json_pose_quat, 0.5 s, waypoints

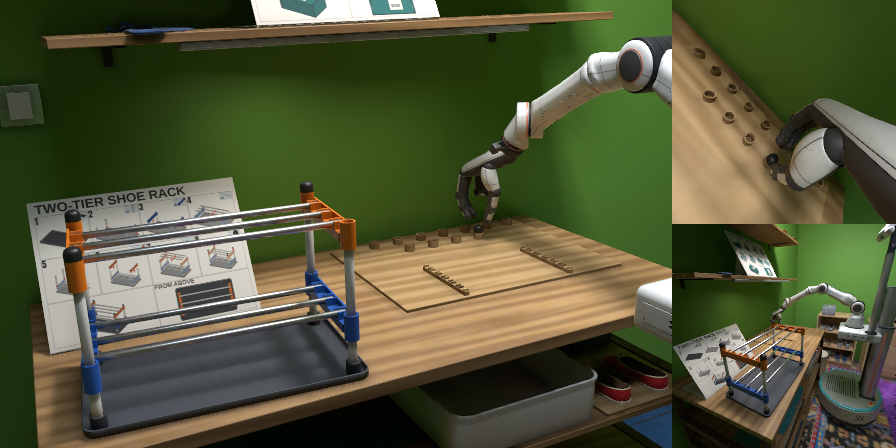R 887 2 78, 0 0 -100, 96 27 0, 37, tips 21 38 177, 34 95 178, 9 96 178, -14 57 94, -30 56 85. Base. Camera -603 1044 602, 88 -37 -29, -40 -92 -4
{"arm": {"position": [0.887, 0.002, 0.078], "rotation": [0.001, -0.603, -0.798, 0.000], "gripper": 0.037, "thumb": [0.021, 0.038, 0.177], "index": [0.034, 0.095, 0.178], "middle": [0.009, 0.096, 0.178], "ring": [-0.014, 0.057, 0.094], "little": [-0.030, 0.056, 0.085]}, "base": [0.000, 0.000, 0.000]}

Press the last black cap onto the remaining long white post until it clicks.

{"arm": {"position": [0.887, 0.001, 0.053], "rotation": [0.001, -0.606, -0.795, 0.000], "gripper": 0.029, "thumb": [0.021, 0.043, 0.177], "index": [0.034, 0.091, 0.178], "middle": [0.009, 0.092, 0.178], "ring": [-0.014, 0.057, 0.093]}}
